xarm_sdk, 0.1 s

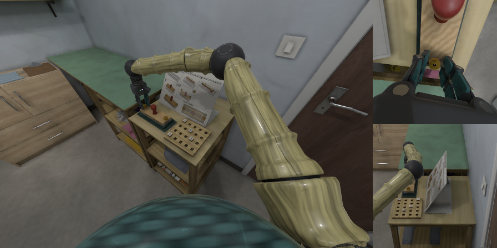R 818 215 73, 0 0 -100, -63 78 0, 35. Head -5 46. Camera 131 -7 566, 70 -6 -71, -8 -100 0
arm.set_servo_cartesian([818.3, 214.7, 73.2, -179.9, 0.0, -141.1])
arm.set_gripper_position(266)
head.move(-4.8, 45.5)

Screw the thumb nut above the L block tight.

arm.set_servo_cartesian([817.9, 214.2, 73.1, -179.6, -0.3, -141.1])
arm.set_gripper_position(107)
